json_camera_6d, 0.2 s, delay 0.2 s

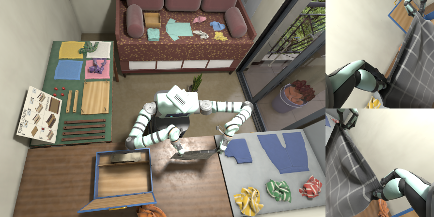R 120 312 1237, -1 58 81, 52 70 -50, 0, tips 12 35 105, 22 39 105, 2 38 106. L 394 298 1273, -14 59 79, 26 -75 61, 0, tips 12 -33 105, 20 -42 105, 4 -44 106. Base. Camera 1580, 9 -45 -89
{"right": {"position": [0.120, 0.312, 1.237], "rotation": [0.855, -0.418, 0.307, 0.518, 0.697, -0.495], "gripper": 0.000, "thumb": [0.012, 0.035, 0.105], "index": [0.022, 0.039, 0.105], "middle": [0.002, 0.038, 0.106]}, "left": {"position": [0.394, 0.298, 1.273], "rotation": [-0.956, -0.291, 0.044, 0.257, -0.752, 0.608], "gripper": 0.000, "thumb": [0.012, -0.033, 0.105], "index": [0.020, -0.042, 0.105], "middle": [0.004, -0.044, 0.106]}, "base": [0.000, 0.000, 0.000]}

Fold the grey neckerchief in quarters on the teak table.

{"right": {"position": [0.120, 0.312, 1.237], "rotation": [0.855, -0.418, 0.306, 0.518, 0.697, -0.495], "gripper": 0.000, "thumb": [0.014, 0.051, 0.098], "index": [0.016, 0.030, 0.100], "middle": [0.004, 0.032, 0.102]}, "left": {"position": [0.394, 0.298, 1.273], "rotation": [-0.956, -0.291, 0.045, 0.257, -0.752, 0.607], "gripper": 0.000, "thumb": [0.015, -0.052, 0.097], "index": [0.017, -0.032, 0.101], "middle": [0.004, -0.038, 0.103]}, "base": [0.000, 0.000, 0.000]}
